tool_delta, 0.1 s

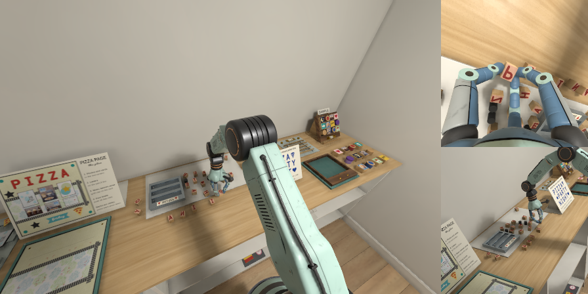R -11 676 468, 5 95 -30, -95 -5 -31, 16, tips 0 -29 147, 8 5 147, -8 5 146. Base. Camera 736, 0 62 79, 100 0 0

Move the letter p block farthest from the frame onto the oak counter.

R498501514499501498485t500507498i498495498m501496498
